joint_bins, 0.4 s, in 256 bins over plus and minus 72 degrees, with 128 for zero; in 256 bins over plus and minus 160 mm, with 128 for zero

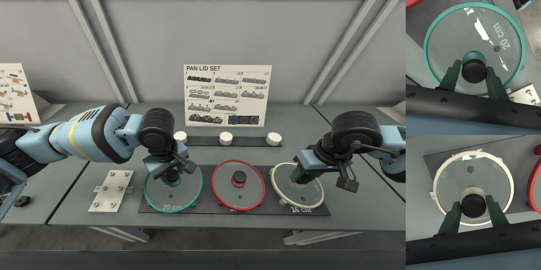R joints 106 72 -87 128 -94 88 -126, 385 -321 86, 1 0 -100, -4 100 0, 45. L joints 102 32 -82 120 83 -96 128, 393 98 85, 0 0 -100, -65 76 0, 45. Torso joints 434. Base. Head 0 46. Camera 179 0 496, 70 0 -72, 0 -100 0

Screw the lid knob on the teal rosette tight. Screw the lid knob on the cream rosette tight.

131 128 125 128 129 127 84 98 130 128 126 129 129 129 89 95 127 128 128 128 128 128
